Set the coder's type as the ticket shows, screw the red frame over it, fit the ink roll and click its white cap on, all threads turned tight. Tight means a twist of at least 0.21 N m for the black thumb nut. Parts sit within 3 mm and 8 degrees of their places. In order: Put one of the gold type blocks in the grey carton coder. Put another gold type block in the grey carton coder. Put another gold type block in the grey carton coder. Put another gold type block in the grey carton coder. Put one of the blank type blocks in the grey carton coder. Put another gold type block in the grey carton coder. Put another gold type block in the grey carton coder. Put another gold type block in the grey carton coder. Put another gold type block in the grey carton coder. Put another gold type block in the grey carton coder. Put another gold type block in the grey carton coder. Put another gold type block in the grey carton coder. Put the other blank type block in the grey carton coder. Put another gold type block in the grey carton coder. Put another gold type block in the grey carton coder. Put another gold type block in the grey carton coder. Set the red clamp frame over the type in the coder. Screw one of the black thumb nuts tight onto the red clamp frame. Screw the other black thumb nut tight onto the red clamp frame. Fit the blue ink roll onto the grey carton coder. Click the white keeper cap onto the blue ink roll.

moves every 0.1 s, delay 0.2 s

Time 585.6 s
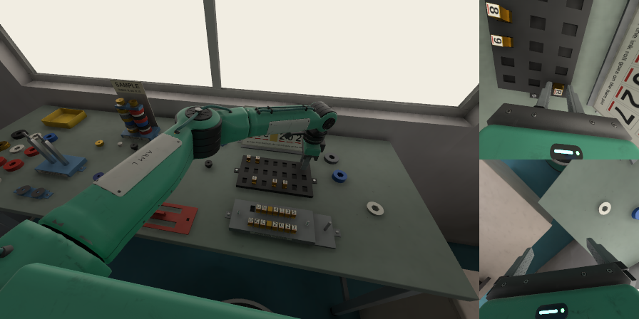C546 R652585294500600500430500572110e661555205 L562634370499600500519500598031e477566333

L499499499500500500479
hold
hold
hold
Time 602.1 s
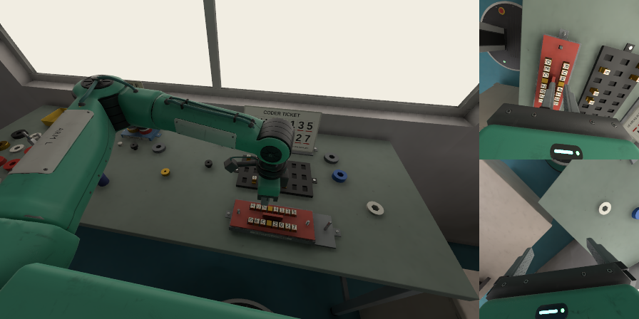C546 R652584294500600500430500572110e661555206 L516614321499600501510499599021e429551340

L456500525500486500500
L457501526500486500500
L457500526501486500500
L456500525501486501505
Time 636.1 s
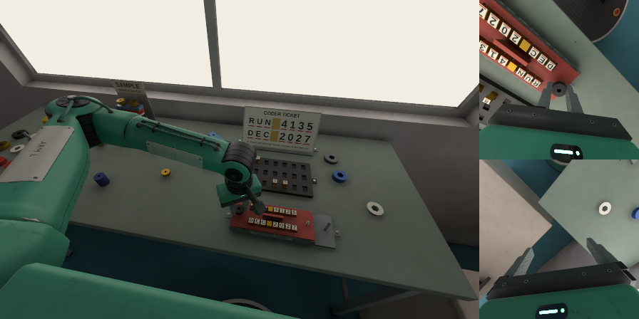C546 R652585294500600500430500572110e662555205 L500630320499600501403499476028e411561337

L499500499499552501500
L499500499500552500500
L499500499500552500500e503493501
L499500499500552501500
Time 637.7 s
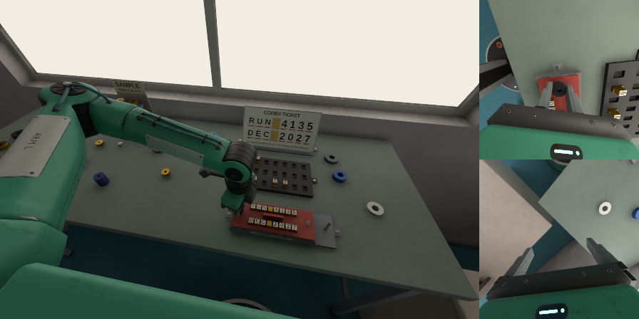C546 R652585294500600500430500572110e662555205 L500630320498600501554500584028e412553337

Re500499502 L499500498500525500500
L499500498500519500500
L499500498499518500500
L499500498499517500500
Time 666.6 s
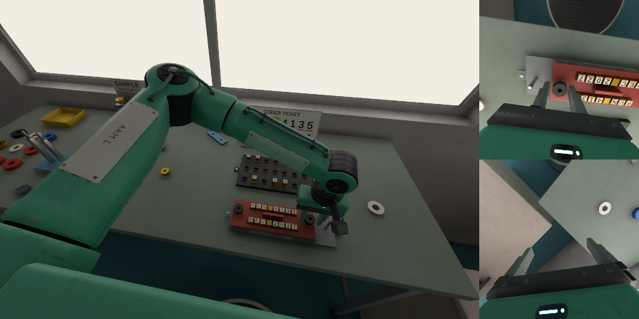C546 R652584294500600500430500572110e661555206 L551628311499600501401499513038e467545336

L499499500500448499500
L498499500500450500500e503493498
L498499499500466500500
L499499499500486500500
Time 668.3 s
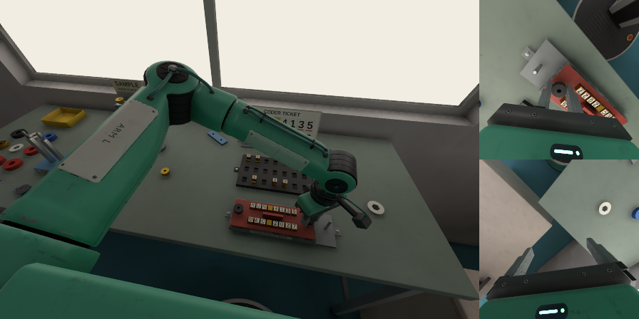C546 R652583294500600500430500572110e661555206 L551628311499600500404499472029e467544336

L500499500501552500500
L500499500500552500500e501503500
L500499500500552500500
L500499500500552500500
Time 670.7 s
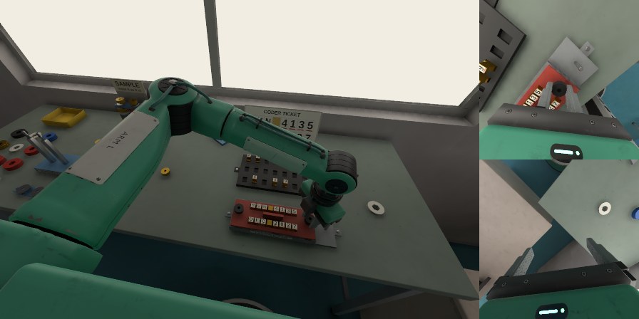C546 R652583294500600500430500572110e662555206 L551628311499600500524501403028e466552337

L501498500500502499500
hold
L499499499500500500500
hold
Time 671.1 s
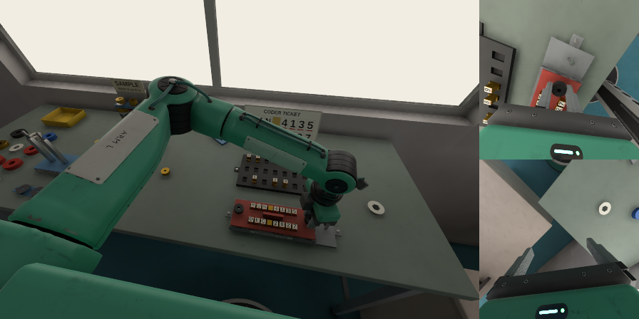C546 R652583294500600500430500572110e662555206 L551628311499600500503500400028e466551337

hold
hold
L499499499500499500511
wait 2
L500499500501487499500
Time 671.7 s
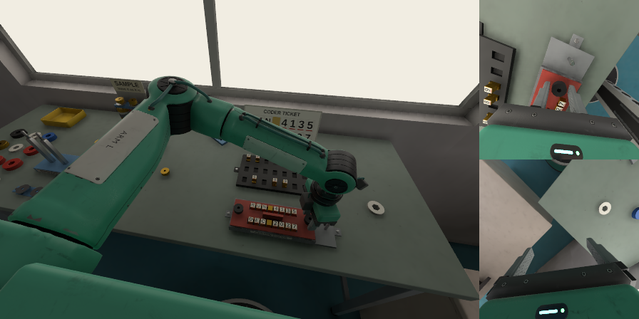C546 R652583294500600500430500572110e661555206 L551628311499600500503500400039e465551337

L501499500501465499500
L500499499500452499500e503498499
L499499499500448500500
L499499499500448500500
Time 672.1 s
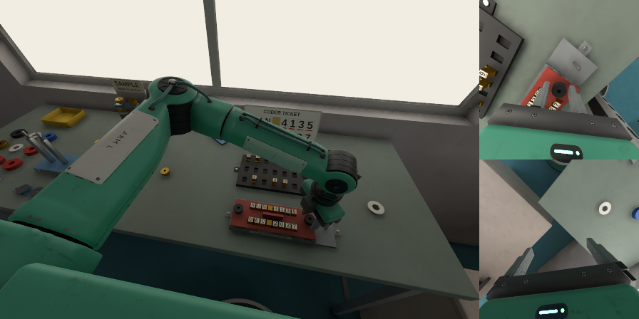C546 R652583294500600500430500572110e661555206 L551628311499600501537501407039e465552337

L499499499500448499500e500499500
L499499500500448499500
L499499499500448500500
L499499499500448500500e503498499
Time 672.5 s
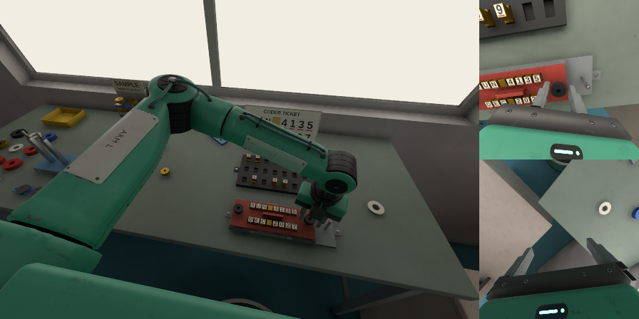C546 R652583294500600500430500572110e661555206 L551628311500600501592501461039e466550337

L499499499500448500500
L499499499500448500500e503498499
L499499499500448499500
L499499499500448499500e500499500
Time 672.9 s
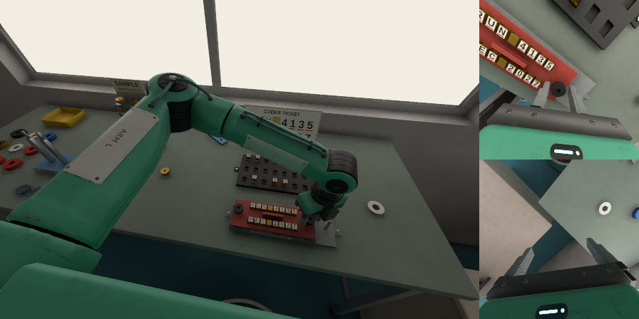C546 R652583294500600500430500572110e661555206 L551628311499600501592500538039e466550337

L498499499499448500500e503498499
L499499500499448500500
L499499500500448500500e502496499
L499500499500448500500
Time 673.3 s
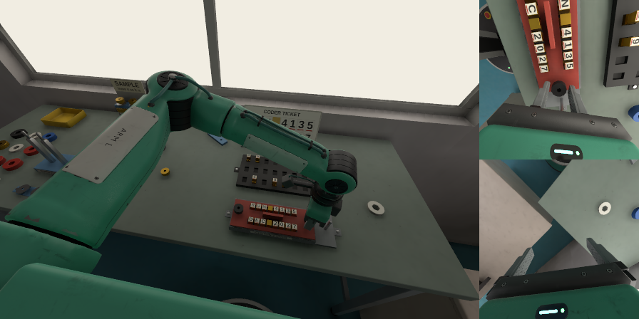C546 R652583294500600500430500572110e661555206 L551628311499600500537500593039e466549337

L499499499500448500500
L499499499500448500500e503498499
L499499499500448500500
L499499499500448499500e502496499
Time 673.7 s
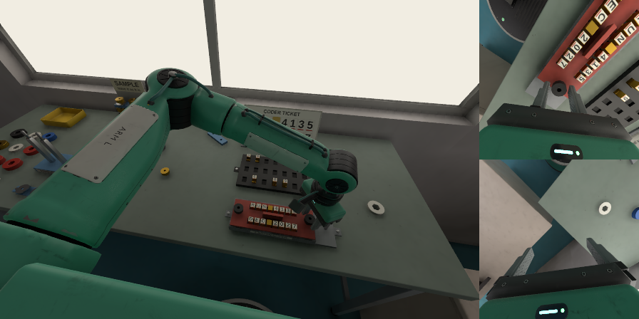C546 R652583294500600500430500572110e661555206 L551628311499600501460499592039e466547337

L499499499500449499500
L498499499500449500500
L498500499500448500500e502496499
L499499499500448500500
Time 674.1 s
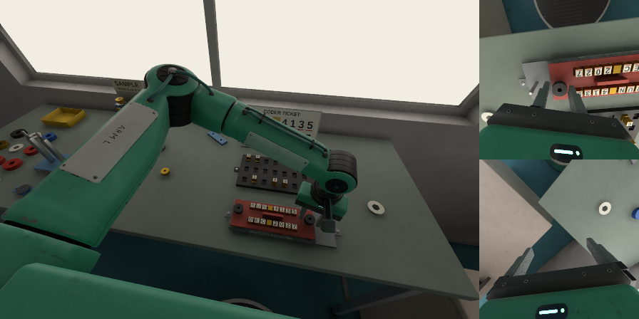C546 R652583294500600500430500572110e661555206 L551628311500600501407499537039e467545336

L500499499500448500500e502496499
L499499499500448499500
L498499499500448499500e501495499
L498499499500462500500
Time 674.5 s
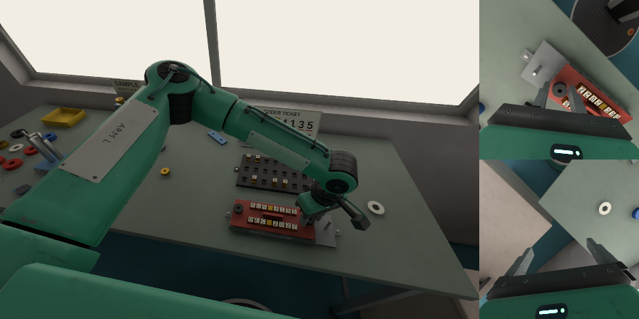C546 R652583294500600500430500572110e661555206 L551628311499600501409500459039e468544336

L499499499500483500500
hold
hold
L499499499500500500486
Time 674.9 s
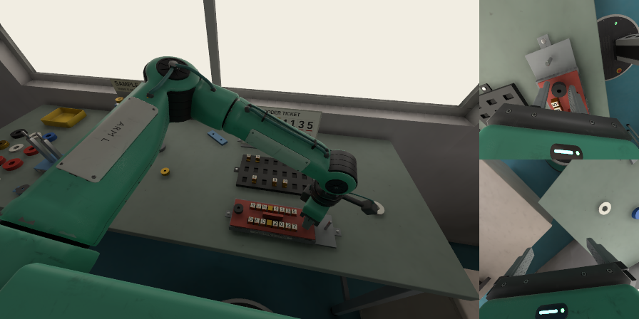C546 R652583294500600500430500572110e661555206 L551628311499600501436500423039e468542336

hold
hold
L499499500500514500500
L499499500500536500500e501503500
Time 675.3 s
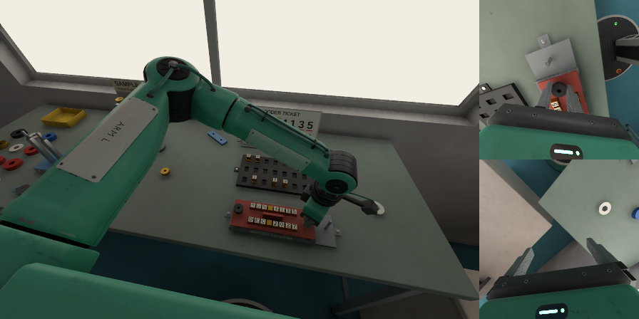C546 R652583294500600500430500572110e661555206 L551628311499600501436500423028e468542336

L499499500500548500500
L499499500500551500500
L500499500500552500500e500506501
L500499500500553500500
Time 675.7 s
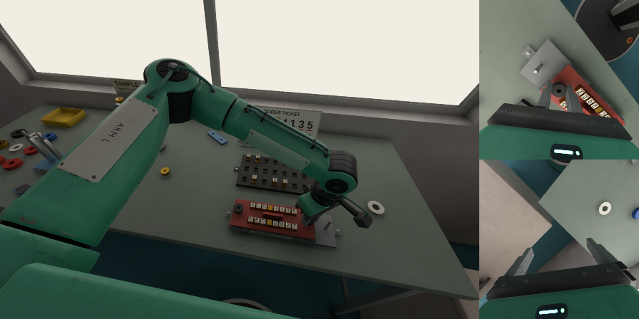C546 R652583294500600500430500572110e661555206 L551628311499600501405499468028e468543336

L500499500500553500500
L500499500500552500500e501503500
L500499500500552500500
L500499500501552500500
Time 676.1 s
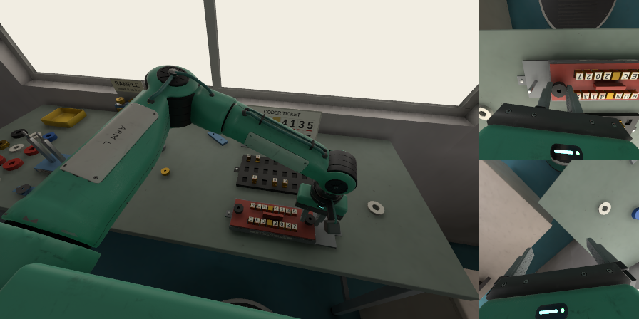C546 R652583294500600500430500572110e662555206 L551628311499600500411499545028e467546336

L500499500500552499500
L501499500500553500500e501503500
L501499500501553500500
L501499500500552499500
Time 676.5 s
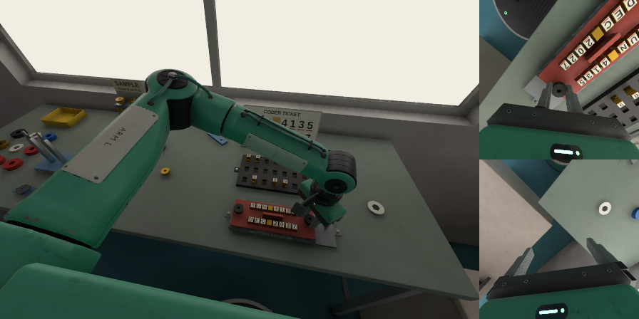C546 R652583294500600500430500572110e662555206 L551628311499600500469500595028e466548337

L501499500500552499500e501503500
L501499500501552499500
L501499499501553499500
L501499499500553499500e501504500
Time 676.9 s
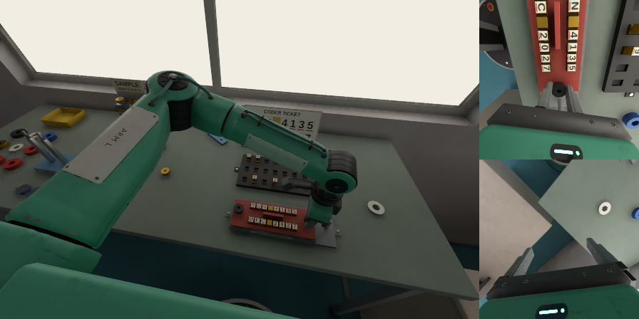C546 R652583294500600500430500572110e662555206 L551628311499600500537500593028e466549337

L501499499500552499500
L500499499500552499500
L500499499500552499500e500501500
L500499499500553499500
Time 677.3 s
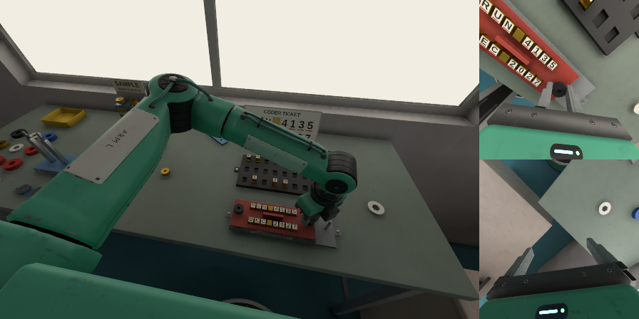C546 R652583294500600500430500572110e662555206 L551629311499600500596501529028e466550337

L500499499500553500500
L500499499500552500500
L500499499500552499500e500501500
L500499499500552499500
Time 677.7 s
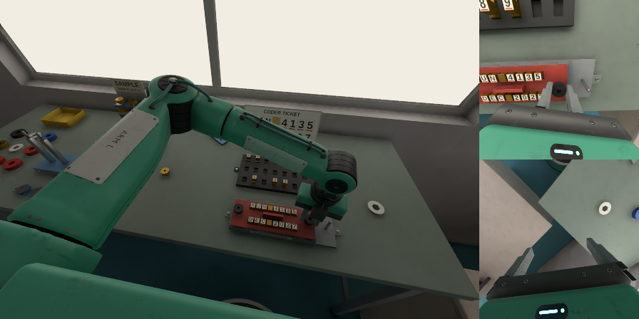C546 R652583294500600500430500572110e662555206 L551628311499600501588501452028e466551337

L500499499500552500500
L500499499500552500500
L500499499500538499500e500499500
L500499500500517499500
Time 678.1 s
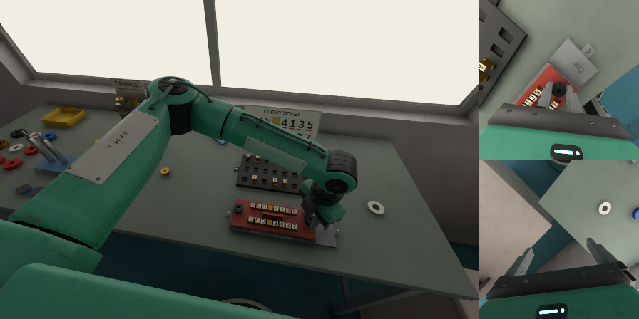C546 R652583294500600500430500572110e662555206 L551628311499600500528501404028e466551337

hold
hold
L500499500500499500511
hold
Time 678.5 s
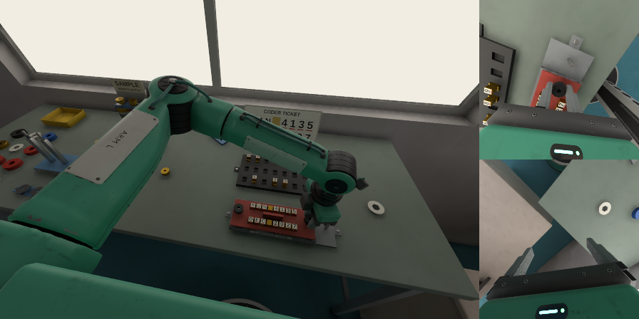C546 R652583294500600500430500572110e662555206 L551628311499600500503500400028e466551337

L499499499
L498499498500486499500
L498499499500465499500
L499499500500452500500
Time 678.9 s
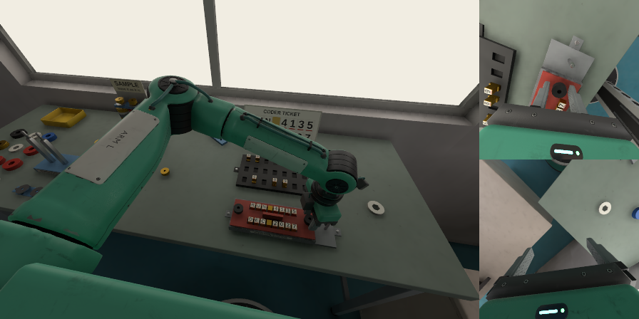C546 R652583294500600500430500572110e661555206 L551628311499600500506500400039e466551337

L499499500500449500500e503498499
L499499499500448500500
L499499499500448500500
L499499499500448500500e503498499
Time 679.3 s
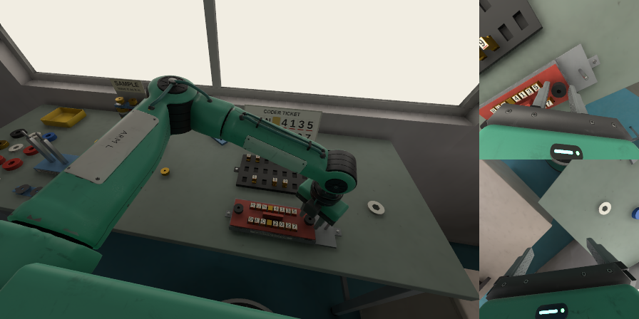C546 R652583294500600500430500572110e661555206 L551628311500600501570501428039e465551337

L499499499500448500500
L499499499500448500500
L499499499500448500500e503498499
L499499499500448500500
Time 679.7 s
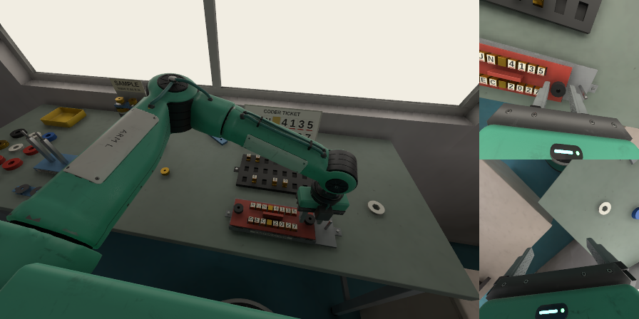C546 R652583294500600500430500572110e661555206 L551628311499600501600501500039e466550337

L499499499500448500500
L498499499500448500500e500498500
L498499499500448499500
L499499499500448500500e503497499
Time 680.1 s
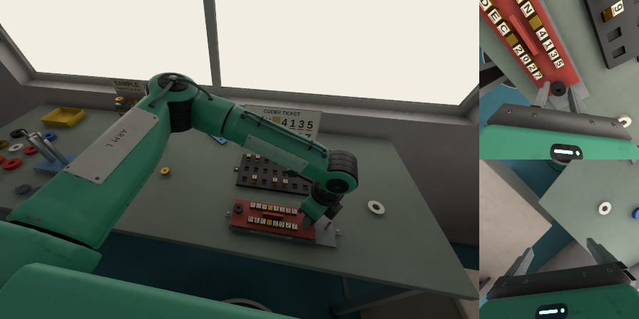C546 R652583294500600500430500572110e661555206 L551628311499600501570500571039e466549337

L499500500500448500500
L499499500500448500500e502496499
L499499499500449500500
L499499499500448500500
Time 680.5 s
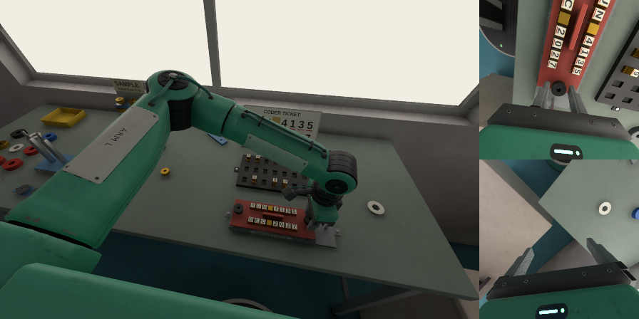C546 R652583294500600500430500572110e661555206 L551628311499600501499499600039e466548337

L499499499500448499500e500498500
L499499499500448499500
L499499499500448500500e503498499
L499500499500448500500
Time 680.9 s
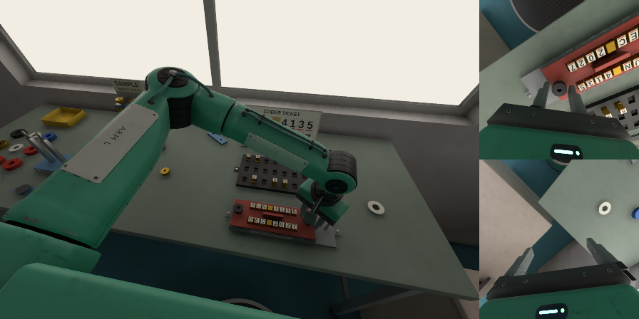C546 R652583294500600500430500572110e661555206 L551628311500600501428499569039e467547336

L499499499500448500500e502496499
L498499499500448500500
L499499499500448499500e501495499
L499500499500449499500
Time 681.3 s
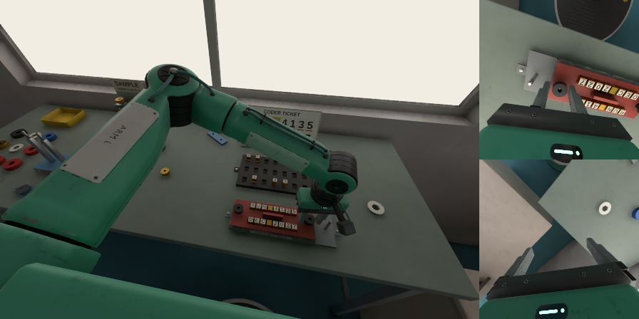C546 R652583294500600500430500572110e661555206 L551628311499600501400499497039e467545336

L499499499500449500500e502496499
L499499499500462500500
L499499499500483500500
hold
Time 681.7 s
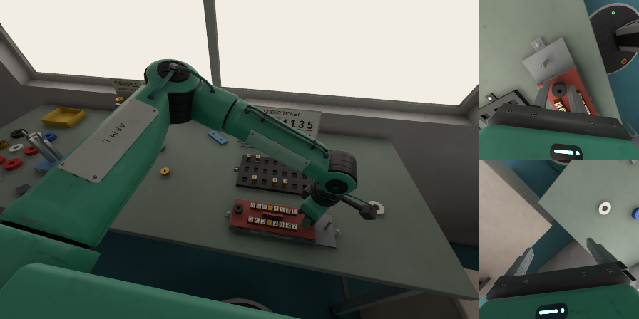C546 R652583294500600500430500572110e661555206 L551628311499600501430500429039e468543336

hold
L499499500500500500486
hold
L499499500
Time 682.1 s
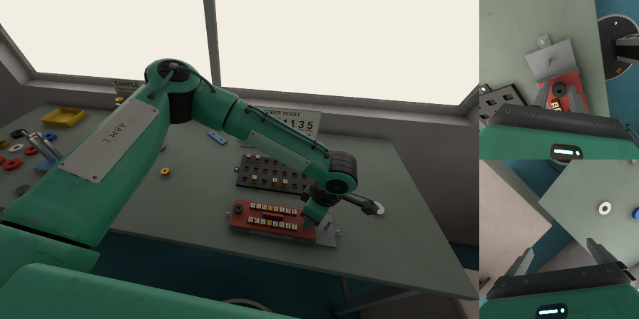C546 R652583294500600500430500572110e661555206 L551628311499600500435500424037e468543336

hold
L499499500501505499500
L499499500500524499500
L499499500500543500500e501503500
L499499500501551500500
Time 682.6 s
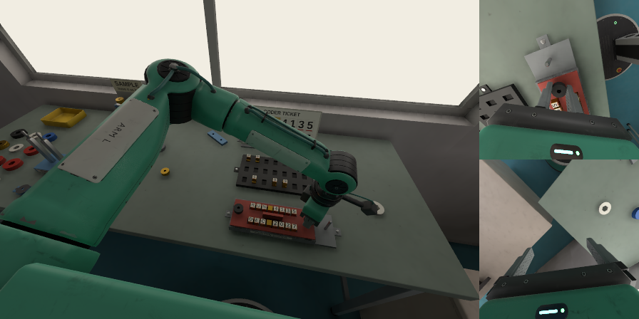C546 R652583294500600500430500572110e661555206 L551629311499600501433500426028e468543336

L499499500501549500500
L500499501500536500500
L500499501500524500500
L500499501500518500500e501501500
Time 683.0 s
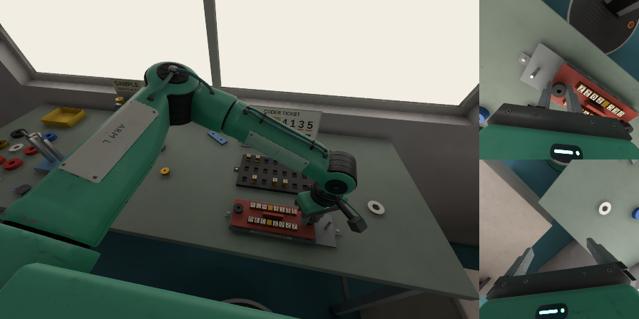C546 R652583294500600500430500572110e661555206 L551628311499600501401499485028e467545336

L500499501501517500500
L500499501501517499500
L500499501501521499500
L500499501501533500500e500500500
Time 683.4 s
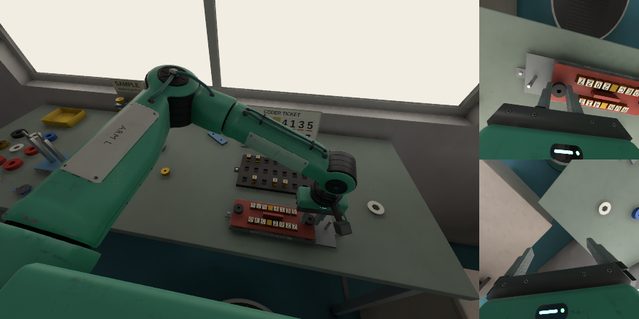C546 R652583294500600500430500572110e662555206 L551629311499600500401499517028e467546336

L500499501500546500500
L501499501500551500500
L501499500501548499500e501503500
L501499500501536499500
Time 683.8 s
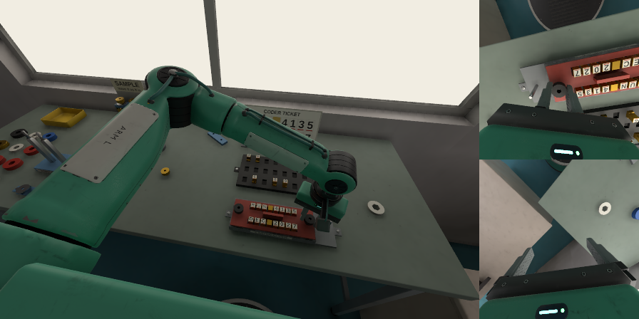C546 R652583294500600500430500572110e662555206 L551628311499600500422499562028e467547337

L501499500500524499500
L501499500500519499500
L501499500500517499500
L501499500500517499500
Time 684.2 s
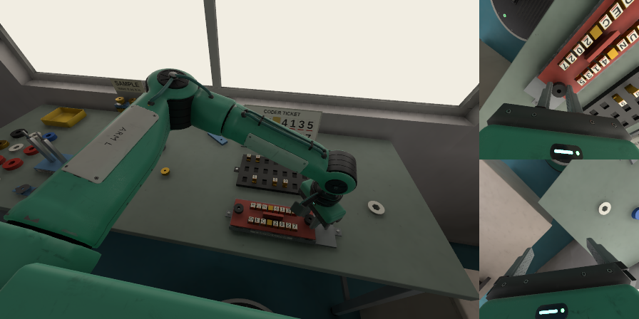C546 R652583294500600500430500572110e662555206 L551628311499600500466499594028e466548337

L501499500501521499500e503498499
L501499500501533499500
L501499500500546499500
L501499500500551500500
